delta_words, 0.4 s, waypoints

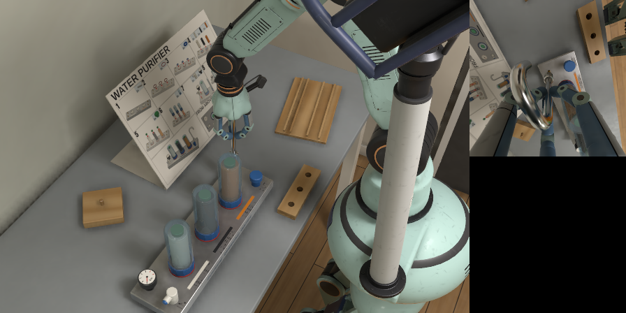R -7 1002 966, 4 100 5, 14 4 -99, 5, tips 0 -10 146, 10 6 147, -9 5 146. Base. Camera 1189, 0 75 66, 100 0 0

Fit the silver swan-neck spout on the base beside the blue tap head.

R right 1 down 29 near 1 tipaway 1 open 4t501518489i477485483m521488485 B500500500
